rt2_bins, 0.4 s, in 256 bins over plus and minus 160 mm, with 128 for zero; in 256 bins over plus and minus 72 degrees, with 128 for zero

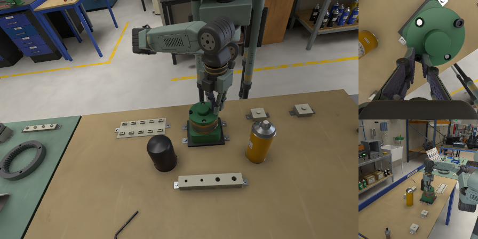R 588 1 143, 0 0 -100, -52 -85 0, 13. Base. Camera 1030 45 600, -61 -26 -75, -22 96 -15

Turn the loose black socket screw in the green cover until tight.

0 128 128 128 128 128 134 255 128 128 128
